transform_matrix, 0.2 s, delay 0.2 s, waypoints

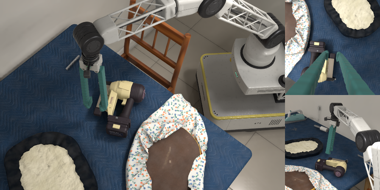R 1007 459 924, 2 10 -99, 95 -31 -1, 41. Camera 898 1303 2419, -6 -50 -86, -100 8 2
matrix: 0.305 0.952 0.018 1.007 0.947 -0.306 0.101 0.459 0.102 -0.014 -0.995 0.924; gripper: 0.041

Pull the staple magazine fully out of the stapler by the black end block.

matrix: 0.289 0.957 0.031 1.007 0.951 -0.291 0.100 0.460 0.105 0.000 -0.995 0.917
